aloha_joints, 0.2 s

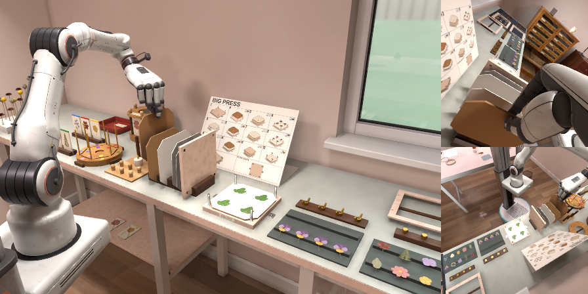R joints -7 29 73 -82 129 77, 618 -71 267, -5 -9 -99, -44 -89 10, 0, tips 21 55 176, 23 75 178, 9 64 89, -14 61 79, -31 60 72. Torso joints 477. Base. Camera -538 -658 664, 88 25 -39, 27 -96 -2
[-0.131, 0.500, 1.275, -1.428, 2.253, 1.338, 0.00, 0.021, 0.055, 0.176, 0.023, 0.075, 0.178, 0.009, 0.064, 0.089, -0.014, 0.061, 0.079, -0.031, 0.060, 0.072, 0.477, 0.000, 0.000, 0.000]

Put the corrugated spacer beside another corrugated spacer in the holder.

[-0.124, 0.508, 1.303, -1.380, 2.201, 1.380, 0.00, 0.022, 0.067, 0.172, 0.025, 0.063, 0.174, 0.009, 0.064, 0.089, -0.015, 0.061, 0.079, -0.030, 0.059, 0.073, 0.477, 0.000, 0.000, 0.000]
